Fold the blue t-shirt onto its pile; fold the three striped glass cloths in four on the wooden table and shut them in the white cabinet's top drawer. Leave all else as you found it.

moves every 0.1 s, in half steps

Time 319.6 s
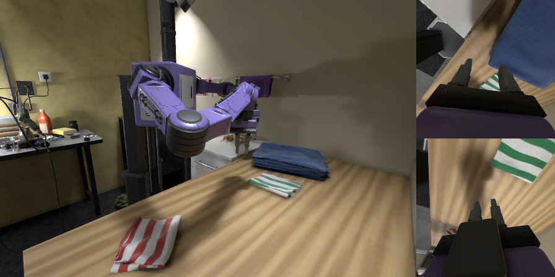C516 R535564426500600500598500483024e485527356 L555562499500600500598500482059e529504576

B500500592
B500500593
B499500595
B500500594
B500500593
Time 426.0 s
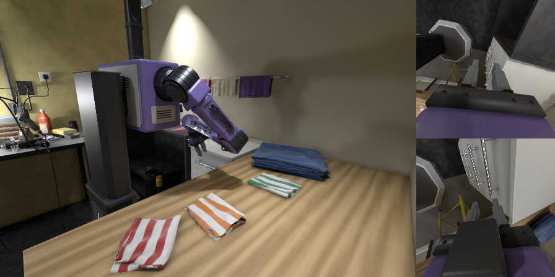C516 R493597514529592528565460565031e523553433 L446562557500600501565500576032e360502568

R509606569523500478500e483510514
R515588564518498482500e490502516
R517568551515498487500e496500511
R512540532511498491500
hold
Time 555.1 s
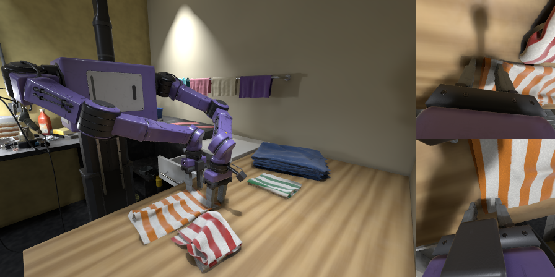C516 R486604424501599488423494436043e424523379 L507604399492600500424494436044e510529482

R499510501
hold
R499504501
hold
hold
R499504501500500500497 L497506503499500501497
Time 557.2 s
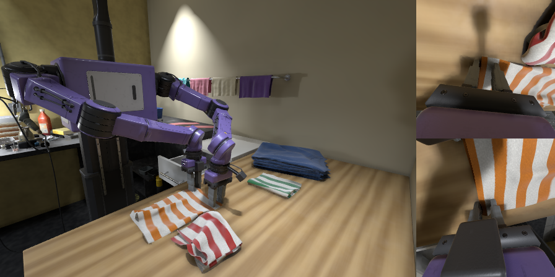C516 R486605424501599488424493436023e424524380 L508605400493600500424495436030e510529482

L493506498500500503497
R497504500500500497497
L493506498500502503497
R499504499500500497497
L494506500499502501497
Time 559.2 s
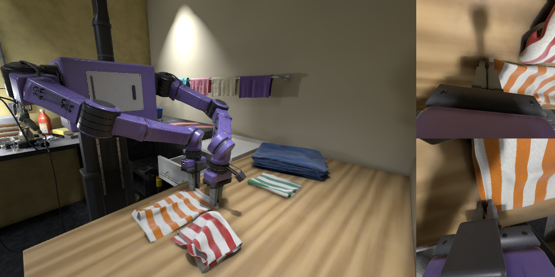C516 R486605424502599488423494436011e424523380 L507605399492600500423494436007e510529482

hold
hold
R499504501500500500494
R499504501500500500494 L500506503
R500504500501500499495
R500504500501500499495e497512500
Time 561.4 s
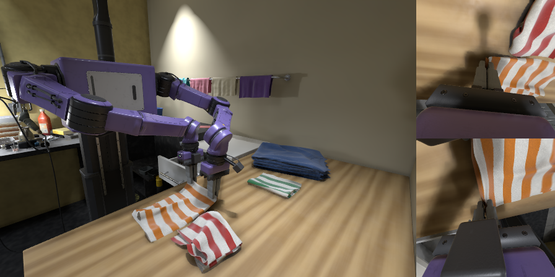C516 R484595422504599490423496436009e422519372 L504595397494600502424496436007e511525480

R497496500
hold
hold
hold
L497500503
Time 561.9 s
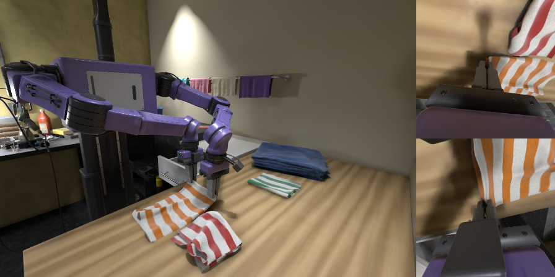C516 R484594422503599489423496436009e422519372 L504595397494600502424496436007e511525480

R494498500501500499500 L496496501
R492490497 L493488498
R487478493503500497500 L487478493500500497500
R482464487503500497500 L479464487502500496500
R474456481503502497500 L474456481503502494500
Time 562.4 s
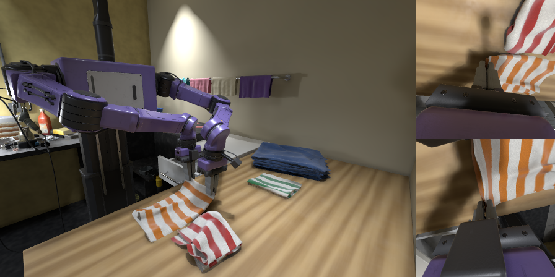C516 R482590420505599491423498436009e421517368 L502590395495600502424497436007e512523479

R468454475502502496500e476478451 L469452477504502496500
R464456474502500496500 L464456474504502496500e493486452
R461460471504500496500 L461458471504500496500e490488449
R461462471504500496500 L460462469504500496500
R458468468 L458466468504500496500
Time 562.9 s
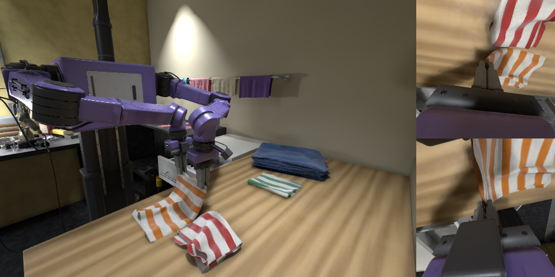C516 R475582415508599493423502436009e415511358 L496582390498600505423501436007e511519471

R457472466503500497500 L457472466504500496500
R454480464503500497500e452496449 L453478465503500494500
R453486462504500496500 L451486464503500494500
R451492461504500496500 L450490462503500494500e470498437
R454494464504502496500 L454494464504500496500e469502441
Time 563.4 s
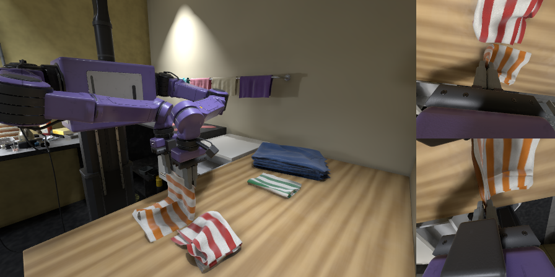C516 R465577406512599496423507436009e405509347 L485577381502600508423506436006e508515460

R461498471 L461496471
R471498481501500499500 L472498480
R483500491 L485500490500500497500
hold
hold
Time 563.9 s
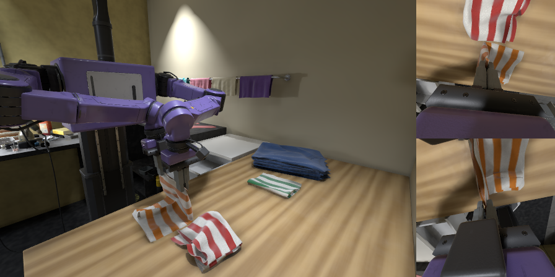C516 R461576402513599497423508437009e399508342 L481577377503600509423509436006e504515453

hold
L497500503
R496502498 L494500500
R489504494500500497500 L489502494
R481508485502500496500 L482506487501500499500
R469514477503500494500 L471514478504500496500
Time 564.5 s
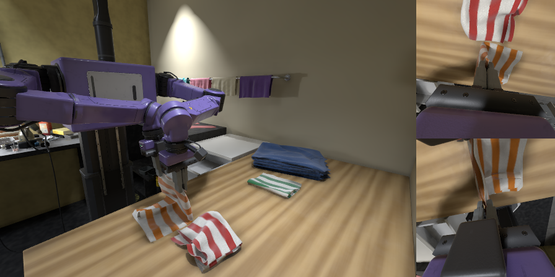C516 R459577401514599498423509436009e397509341 L479577376504599510423509436006e503515452

R462520472504500496500e444522473 L462520472
R460526469504500496500e438526473 L460524469504500493500e454516449
R461530471504500496500e438526476 L461528471503500494500
R464534471504500496500e441526482 L464532474503500494500
R467538474504500496500 L467538477503500494500
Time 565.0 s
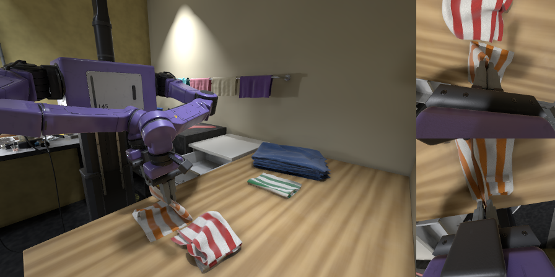C516 R451582394517598501424514437009e385513336 L472583370507599513424514437006e495517443

R469544477504500496500 L468542478
R471546481503500494500 L472546480503500494500
R474550481 L474548481
R476550484502500496500 L476550484503500494500
R479554487504500496500e462530501 L479552487
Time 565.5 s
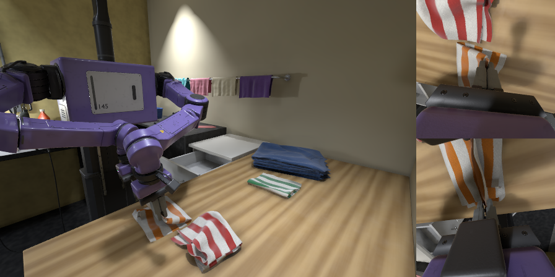C516 R446591390520598503424517437009e375518334 L467592365510598516424518437006e486521436

R482550490504500496500e466530502 L483548491503500494500
R486544491 L486542494
R490532496502500496500 L492530497
hold
R499508501
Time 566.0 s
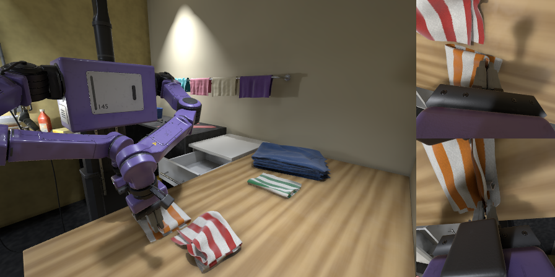C516 R444600388522597505425521438009e369522334 L464600363512598517425521437006e480524433

L498502504
R499502501
hold
R497502503500500500515 L499500501500500500514
R497500503500500500511
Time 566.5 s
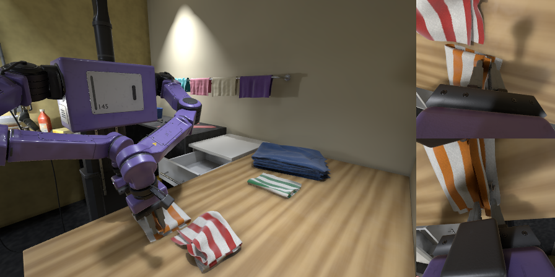C516 R444600388523597505425521438023e369522334 L464600363512598517425520437021e480524433

hold
R499500501
R497502500 L496500501
R492504494 L492504497497500503500
R483506488 L483508491493500507500
R474508481 L473510484490500512500e484516498
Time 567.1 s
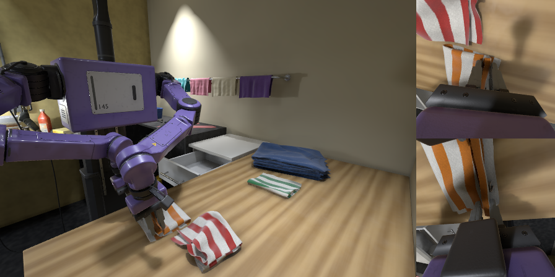C516 R443600387523597505425521438020e368522334 L463600362511598516425519437020e479524433

R467508477 L467510477487500515500e482518498
R462508472 L461508474485500517500e480518497
R461506471 L461506474485500517500
R461500471499500501500 L465500475485500517500
R464492474497500503500 L471490481485500517500
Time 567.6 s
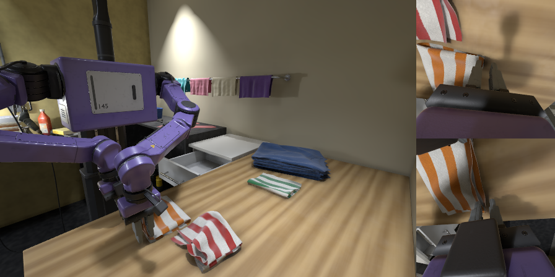C516 R437601382523597505425521438020e358520333 L457602357501600508423505436020e477527433

R468480478496500504500 L478478485487500515500
R472472480494494506500e477482497 L485468493490500512500
R476470481493484507500 L490464496
R478472480493472510500 L496466501
R479474478491464508500 L500468503499500501500
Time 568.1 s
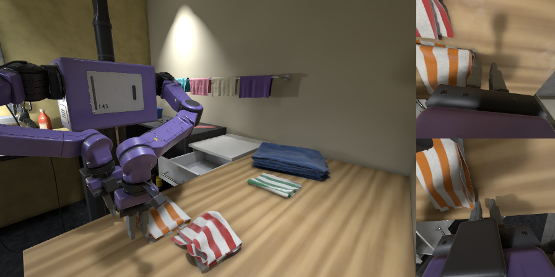C516 R430595376519598503429516432020e352515332 L453596354492600500423494436020e481526434

R479476478491462508500 L501470504
R482476478491462508500 L504472507
R483476480491462508500 L507472510e507496502
R485478478491460508500 L510474513
R486480480491462508500 L511474514
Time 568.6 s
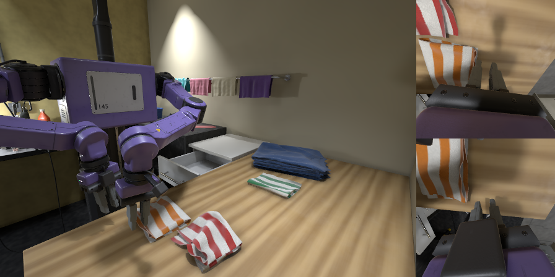C516 R426590371512599501450507413020e349510331 L454590355491600499423493436020e484524436

R489482477491462508500e501490499 L517478517
R492484480491464508500e504496499 L518480519
R493488481493470507500e504496499 L518484519
R495494489496478504500 L515490516
R496498493497488503500 L510494510
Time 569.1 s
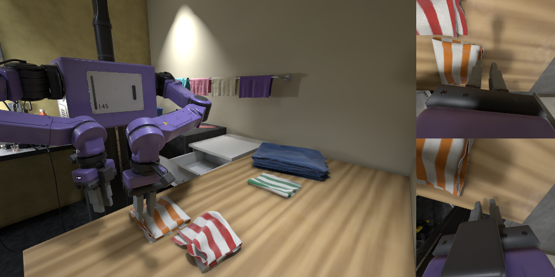C516 R425587367508600499472501404020e348508331 L458586358491600499423493436020e489522439

hold
hold
hold
L498500507500492497540
L500500514500484497540
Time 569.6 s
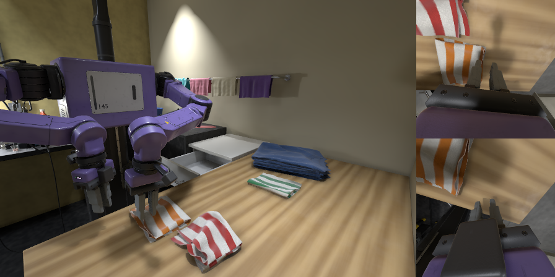C516 R425587366507600498475500403020e348508331 L459585359491600500424493436037e489522439

L502502523502470496535
L505502528503462494500e514502514
L505504531503454494500
L505504534503452494500
L503504533503452494500
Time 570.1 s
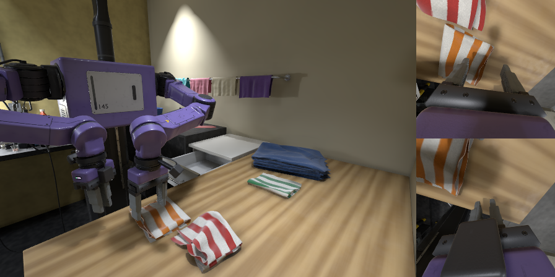C516 R425587367507600498475500403020e348508331 L460586364495600499444496417072e493521443

L505504531502454493500
L504504530502454493500e511494509
L506506530503452494500e508500509
L505506528504452496500
L505508528503452497500
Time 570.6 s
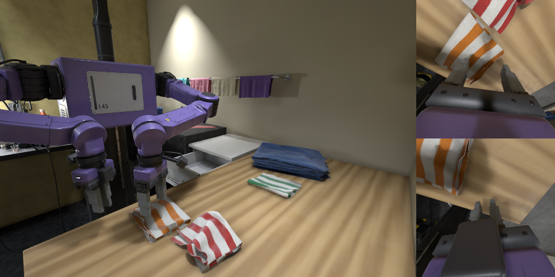C516 R425586367507600498475500403020e348508331 L461586370500600500476500403072e497519446

L504510527501452499500
L505510526500452500500e512502516
L505512526500452500500
L505514526500452500500
L502516526500452500500
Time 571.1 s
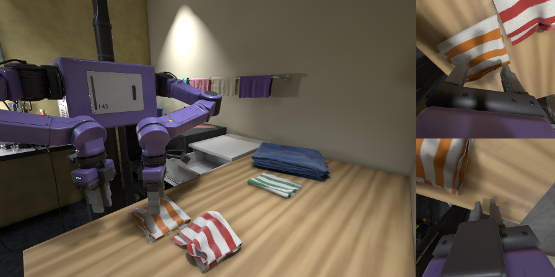C516 R425587367507600498475500403020e348508331 L462588374500600500507500400072e500518449

L504518524500452500500e508506514
L502520526500452500500e507508513
L504522524500452500500e505510511
L502526526500452500500e504510510
L502532526500454500500e503514511
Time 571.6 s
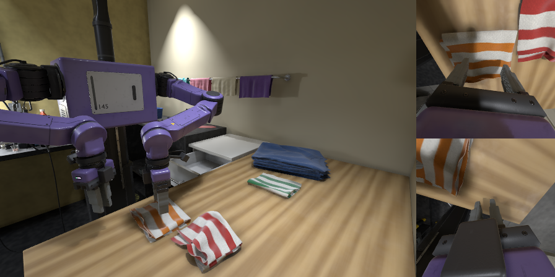C516 R425587367507600498475500403020e348508331 L463593379500600500545500411072e502518452

L501544524500460500500e498522510
L501556518500468500500e494528506
L500556511500480500500e490530501
L498548507
R499500501 L500528503
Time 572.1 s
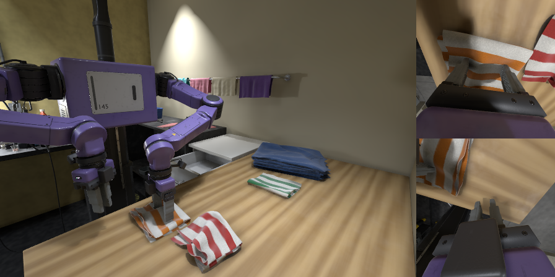C516 R425587367507600498475500403020e348508331 L464603383500600500563500423072e502523454

hold
L499504501500500500500
hold
hold
L505504511
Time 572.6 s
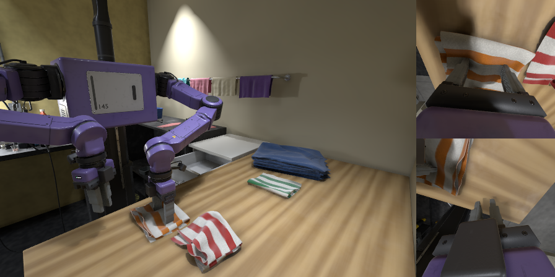C516 R425586367507600498475500403020e348508331 L464604383500600500564500423072e501523454

L514504523500504500500
L525504540500506500500
L533504552500508500500e524500543
L540504559500508500500e527500552
L543504559500512500500e527500557
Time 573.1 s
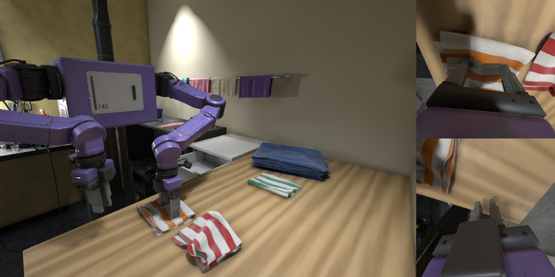C516 R425586367507600498475500403020e348508331 L468604388500600500561500421072e506522461

L544504558501518499500e524498554
L541504555501526499500e521498554
L541504552501530499500
L541504552500534500500
L543504550500534500500
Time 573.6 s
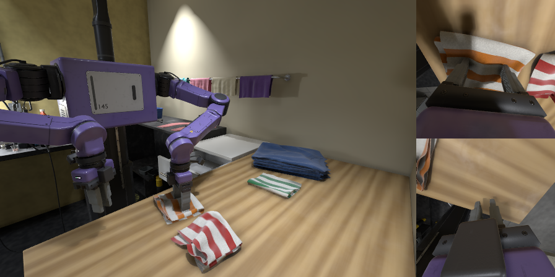C516 R425586367507600498475500403020e348508331 L477604400500600500546500411072e511521473

L541504549501534499500
L540504548501534499500e509500547
L540504548501534499500
L540504548500534500500
L540504548500534500500
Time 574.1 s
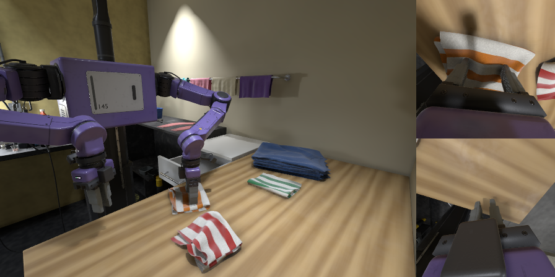C516 R425586367507600498475500403020e348508331 L486604410500600500524500403072e514519484

L539504546500536500500
L537504545501536499500
L537504545501536499500
L536504543500534500500e499500542
L534504545500534500500
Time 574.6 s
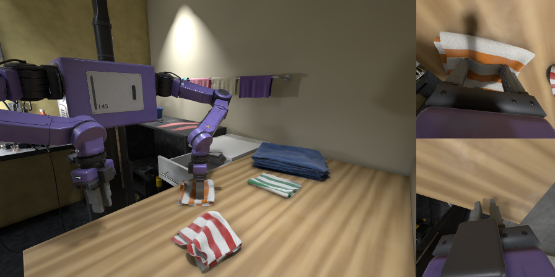C516 R425586367507600498475500403020e348508331 L493604419500600500498500400072e515517494

L534504545500534500500
L536504543500534497500
L536504543500534500500
L536504543500534500500
L536504546500534500500
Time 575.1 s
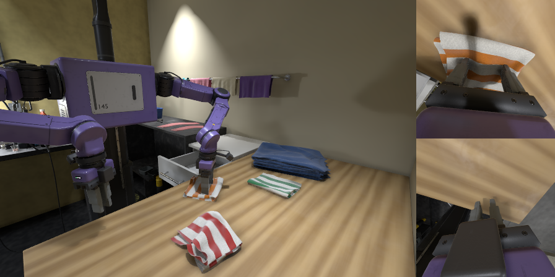C516 R425586367507600498475500403020e348508331 L501604427500600500475500403072e514515504

L537504548500536500500
L538504549500536500500
L540504550500534500500
L543504553501532499500
L544504558500530500500e488494539
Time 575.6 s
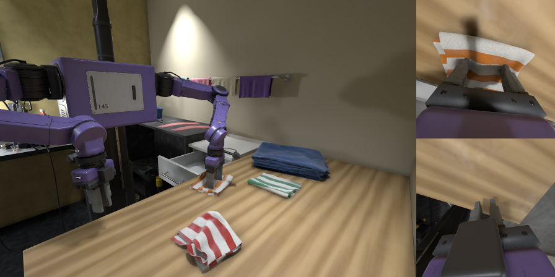C516 R425586367507600498475500403020e348508331 L509604437500600500452500412072e512512513

L545504559500530500500e486494541
L545504559500530500500e485496539
L545504559500530500500
L544504558500528500500
L544504558500524500500
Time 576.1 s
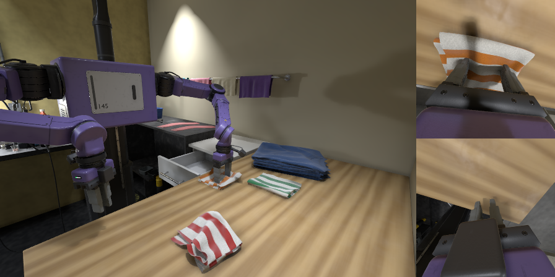C516 R425586367507600498475500403020e348508331 L518604448500600500434500425072e509510523

L542504559
L542504562500508500500
L540504565
L538504563
L530504554
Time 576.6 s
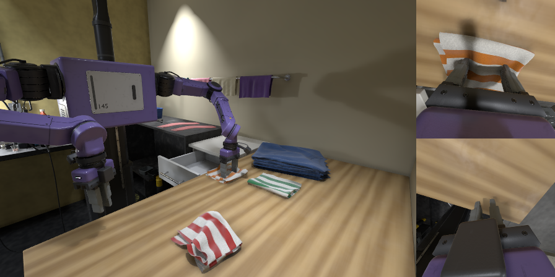C516 R425586367507600498475500403020e348508331 L526604459500600500429500429072e505507531

L523504542
L513504529
hold
hold
L500504503
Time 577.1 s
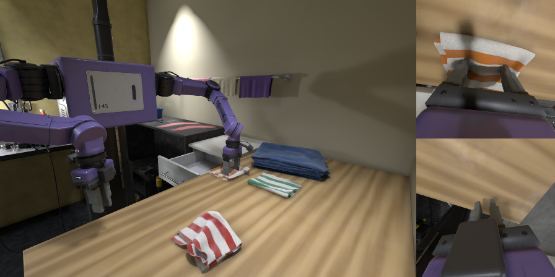C516 R425586367507600498475500403020e348508331 L530604465500600500429500429072e503505534

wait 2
L496504507
L490504512
L481504521
L473504526
L467504529
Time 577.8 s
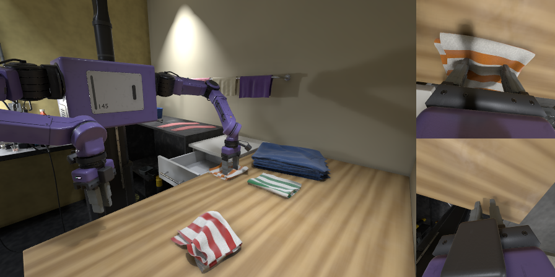C516 R425586367507600498475500403020e348508331 L528604468500600500429500429072e501505536

L467504532
L468504530
L470504529
L473504526
L475504521
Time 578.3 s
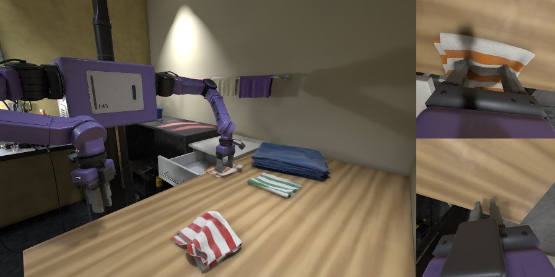C516 R425586367507600498475500403020e348508331 L522604473500600500429500429072e497503541

hold
hold
hold
hold
hold
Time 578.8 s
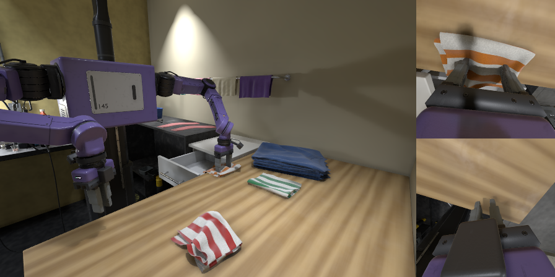C516 R425586367507600498475500403020e348508331 L521604475500600500429500429072e496502542

hold
hold
hold
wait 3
R501496504497500500540 L497492503
R506492506496500501500 L497476503500498500500
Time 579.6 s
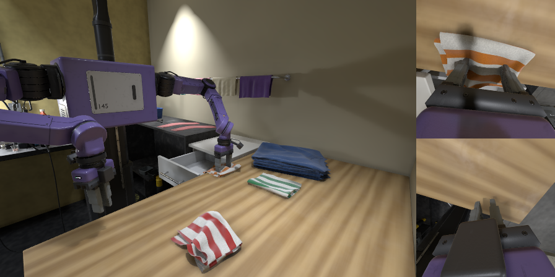C516 R425586367507600498475500403033e349508331 L520604475500600500429500429072e496502542

R511484509491500503500 L498458504499492501500
R514482509489500503500 L501446504497482503500
R517482512487500501500 L503448509496472504500
R518484510487500501500 L507452513494464506500
R520488512490502501500 L511462520494458506500
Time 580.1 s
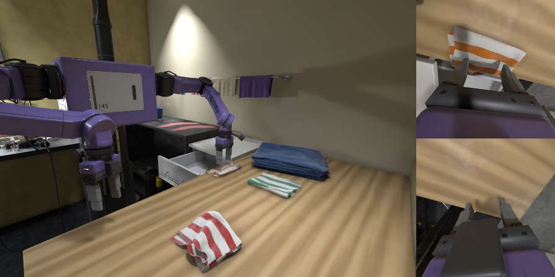C516 R428583368505599491475492403060e356506330 L521594476498600498440497420072e491500547

R521490508490502501500 L515466524494456508500
R521492510493502501500 L516472526494456508500
R520492509490502501500 L516476526494456508500
R518492510 L515478524494456506500
R518494510492500500500e541504505 L514478523493456504500
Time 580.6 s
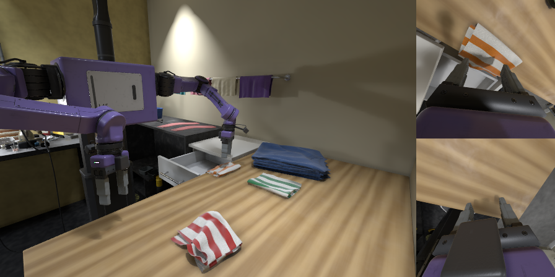C516 R432581370504599485474486405060e365504330 L524588480494600493466491407072e486498551

R517494512493500501500 L511480523491456503500e484488510
R517496512493500501500 L511482523492456500500
R517494512494502503500 L509482521492456500500
R517496512494502503500 L509482521492456500500
R515496513496500501500 L509484521492456500500
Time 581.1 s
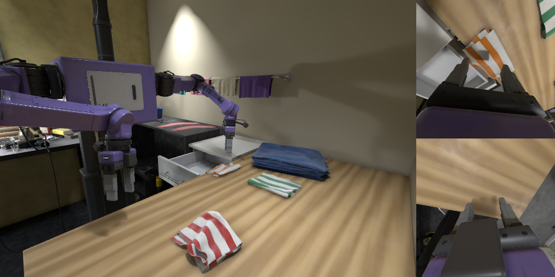C516 R437579372503598480473481406060e373504331 L527583485497599484501484401072e479495555

R515496513494500500500 L508486523492456500500
R515496513494500500500 L508488520490456498500
R514496514493500501500 L507488521490456498500
R514496514494500503500 L507490521490456498500
R512498513493502501500 L507492521492458500500
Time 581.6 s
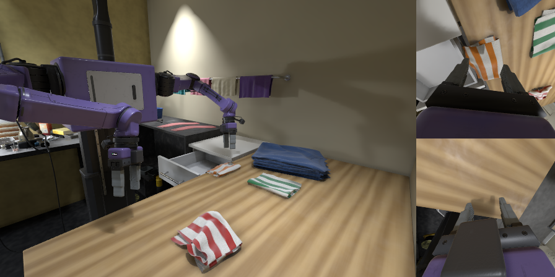C516 R440578375502597475473477406060e380502333 L529580489504597478532478408072e472493559

R511498512 L507494519492464500500
R507500510 L504496513494472500500
R504500507499500501500 L501498507
L498500504
L498502504500498500500
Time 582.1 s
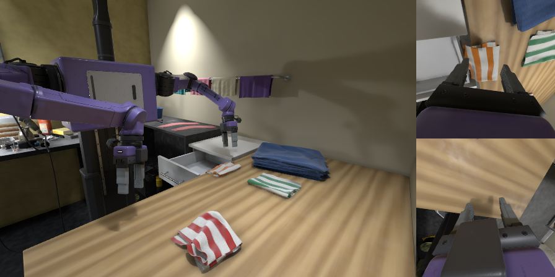C516 R442578376501596473473474407060e385501334 L531579491508597475549474417072e468493560

hold
hold
L497500500
hold
R499502501 B500500501
